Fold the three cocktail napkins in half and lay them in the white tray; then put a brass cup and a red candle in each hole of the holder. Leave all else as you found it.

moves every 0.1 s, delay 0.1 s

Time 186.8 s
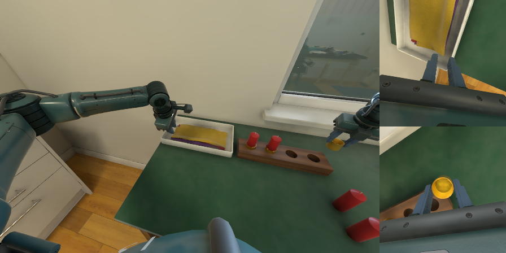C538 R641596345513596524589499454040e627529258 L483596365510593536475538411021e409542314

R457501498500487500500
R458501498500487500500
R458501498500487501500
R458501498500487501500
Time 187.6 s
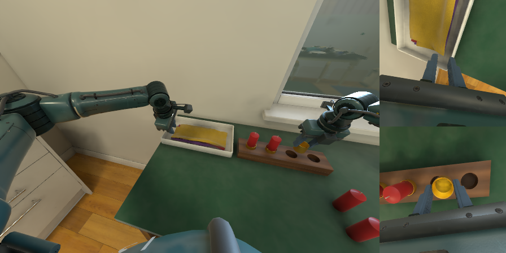C538 R609599344504596527599500486040e627528259 L483596365510593536475538411021e409542314

R491511501e497500506
R496506500
R499502500
hold
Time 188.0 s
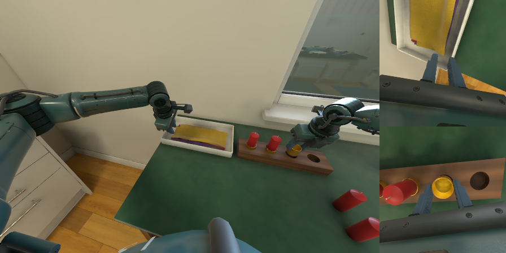C538 R607602344504596527599500486040e626528260 L483596365510593536475538411021e409542314

hold
R501501500
R501502500
R501503500
R501502500
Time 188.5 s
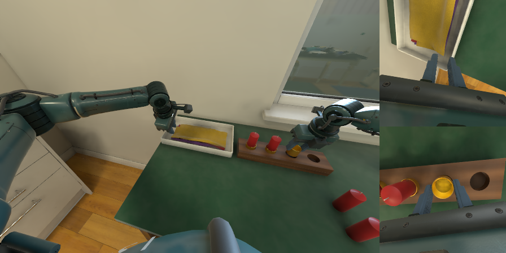C538 R607603344504596527599500486040e626529260 L483596365510593536475538411021e409542314

hold
R500500500
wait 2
R500500500
R499501499
R499502499
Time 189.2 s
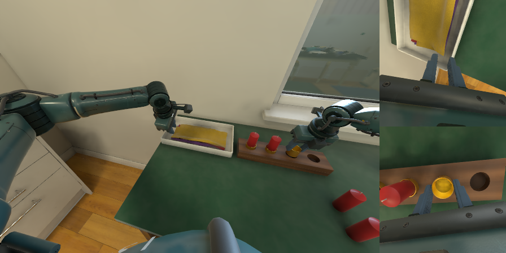C538 R607604344504596527599500486040e626529260 L483596365510593536475538411021e409542314

R500503499
R500504500
R500504500
R500503500
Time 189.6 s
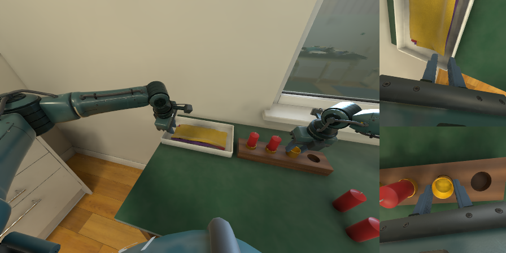C538 R607606344504596527599500486040e626530260 L483596365510593536475538411021e409542314

R500503500
R500503500
R500503500
R500503500
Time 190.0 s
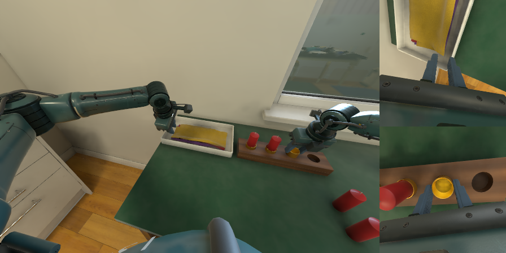C538 R607607344504596527599500486040e626530261 L483596365510593536475538411021e409542314

R500504500
R500504500
R500503500
R500502500
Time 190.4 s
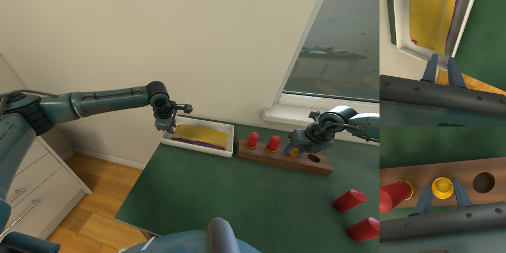C538 R607608344504596527599500486040e626531261 L483596365510593536475538411021e409542314

hold
hold
hold
R500500500500500500512
hold
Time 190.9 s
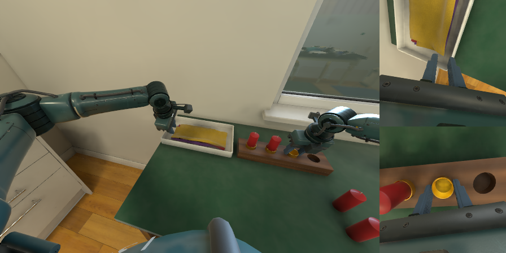C538 R607609344504596527599500486040e626531261 L483596365510593536475538411021e409542314

hold
hold
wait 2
R500495498
R500488496
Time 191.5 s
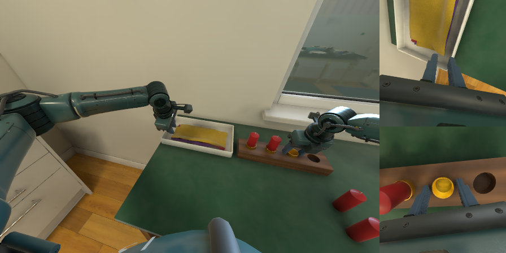C538 R607609344504596527599500486052e626531261 L483596365510593536475538411021e409542314

R500480494
R501475492
R509474491500503500500
R518478489501505499503
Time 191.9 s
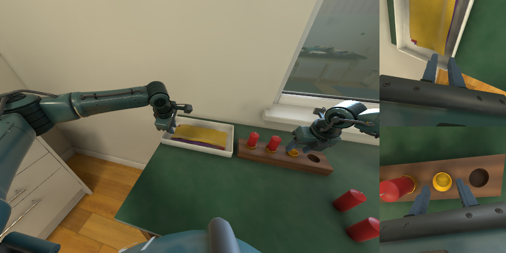C538 R607602342504596527599500486052e627529257 L483596365510593536475538411021e409542314

R530487488502509499500e508496479
R539494488503511499500
R544499488503512498500
R545500488503512498503
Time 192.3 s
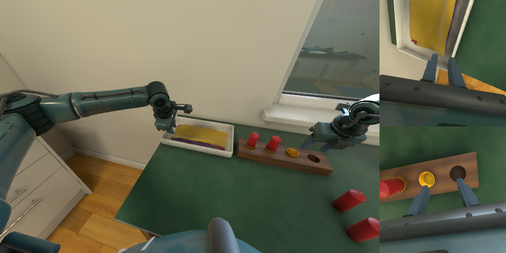C538 R618595337508595529597499475055e631528249 L483596365510593536475538411021e409542314

R545499488503512498500
R545498488503512498500
R544499488503512498500
R544499488503513498500
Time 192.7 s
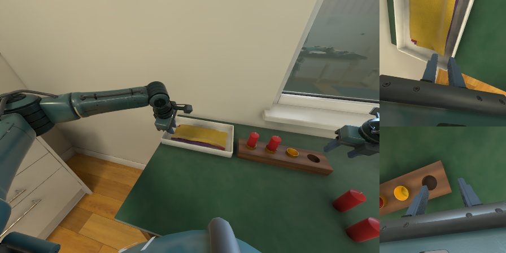C538 R639595331517593531590498457058e634531239 L483596365510593536475538411021e409542314

R544499488503513498500
R545499488503512498504e502502492
R545499488503512498500e501500492
R544499488503512498504
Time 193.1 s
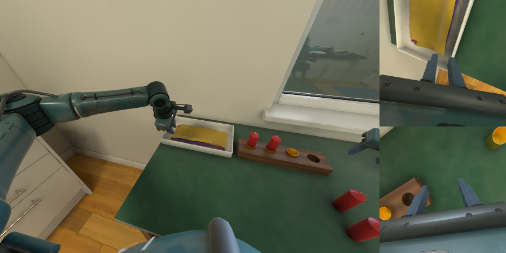C538 R658595326525591531581498441062e635533234 L483596365510593536475538411021e409542314

R544499488503512498500
R544499488503512498500
R544499487503513498500
R543500488503512498500
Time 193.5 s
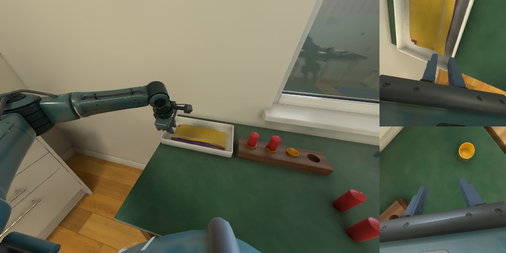C538 R677594321533589530569499428064e635534233 L483596365510593536475538411021e409542314

R539507493503510498500
R533515498502507499503
R524522503501504499500
R516524507
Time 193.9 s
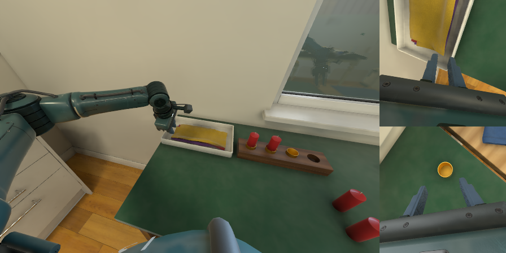C538 R692598318538588529559500419067e634536239 L483596365510593536475538411021e409542314

R510520507
R506514505500500500500
R503507502
R501502501
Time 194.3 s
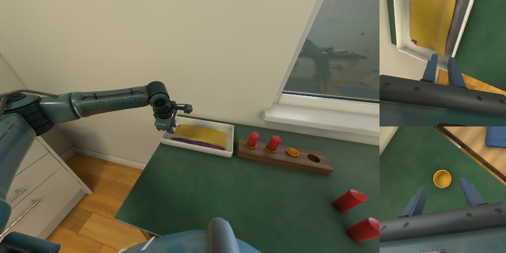C538 R696605320539588529559500419067e633538244 L483596365510593536475538411021e409542314

hold
hold
R500501500500500500496
R501502501
R502504502500500500494
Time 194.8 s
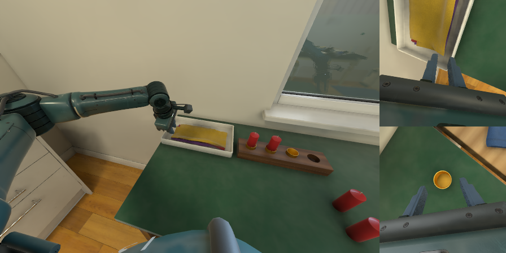C538 R696606320539588529559500419063e633538245 L483596365510593536475538411021e409542314

R502505502
R502506502
R502505501
R502505502
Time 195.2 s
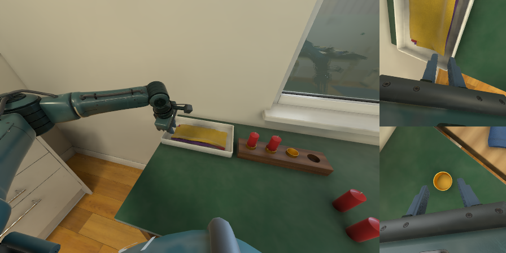C538 R697607321539588529559500419057e632539247 L483596365510593536475538411021e409542314

R503505502
R502506502500500500497
R502506501
R502505502
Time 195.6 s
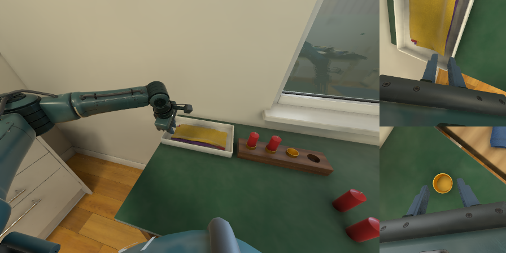C538 R698610322539588529559500419054e631541250 L483596365510593536475538411021e409542314

R503505502
R503505502
R502505501
R502506502
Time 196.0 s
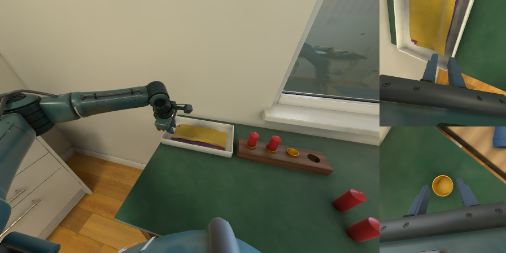C538 R699612323539587529559500419054e631543252 L483596365510593536475538411021e409542314

R503505502
R502505502
hold
hold
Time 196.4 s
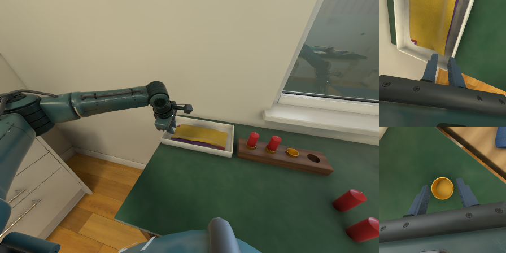C538 R700614323539587529559500419054e630545254 L483596365510593536475538411021e409542314

hold
R500500500500500500492
hold
hold
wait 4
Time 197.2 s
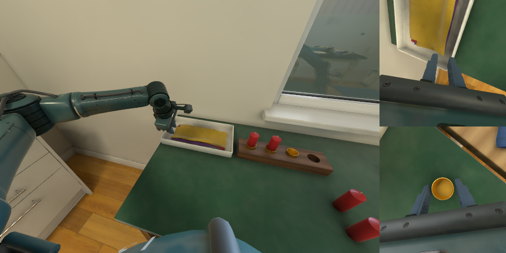C538 R700614323539587529559500419046e630545254 L483596365510593536475538411021e409542314

hold
R500500500500500500492
hold
R500500500500500500492
hold
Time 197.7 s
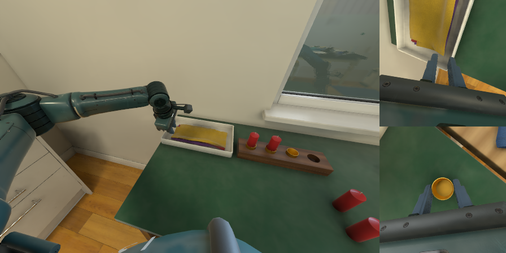C538 R700614323539587529559500419040e630545254 L483596365510593536475538411021e409542314

R500500500500500500492
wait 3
R499494500
R499488500
R498478500
R496471500e504481492 Le499500500
R493465501
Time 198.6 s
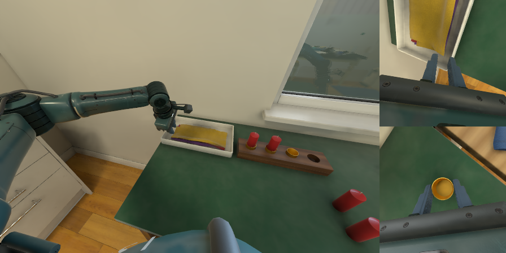C538 R699608323539587529559500419040e631540251 L483596365510593536475538411021e409542314

R488464502500499500500
R480472504500497500500
R471482506500494500500
R463492508500491500500
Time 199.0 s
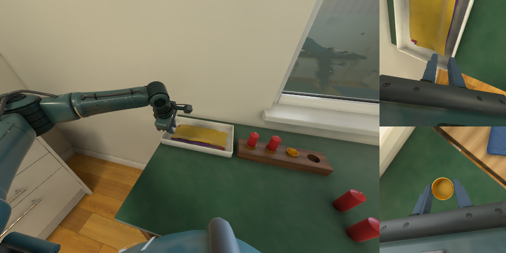C538 R693596325538587530561500421040e633533245 L483596365510593536475538411021e409542314

R458497509500490500500
R455500509500490500500
R455500510500490500500
R455500510500490500500
